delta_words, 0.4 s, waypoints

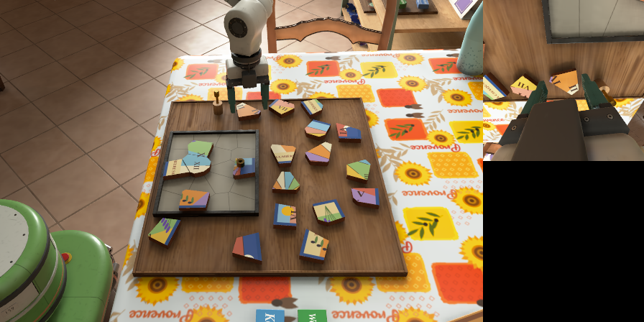R -14 713 984, 0 100 0, -99 0 -13, 70. Base. Camera 759, -3 68 74, 100 4 0

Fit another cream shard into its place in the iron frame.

R down 17 tipaway 0 B500500500
